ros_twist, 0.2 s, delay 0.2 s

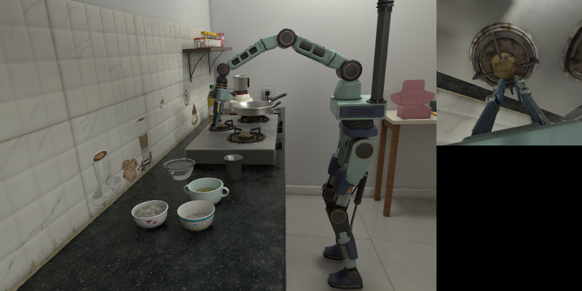R 712 143 136, 17 17 -97, -71 70 0, 25. Base. Camera 330 1712 501, 22 -93 -29, -97 -22 -6

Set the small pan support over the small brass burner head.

twist: {linear: {x: 0.002, y: -0.001, z: 0.145}, angular: {x: 0.00, y: 0.00, z: 0.00}}
gripper: {position: 0.024}
cmd_vel: {linear: {x: 0.000, y: 0.000}, angular: {z: 0.00}}
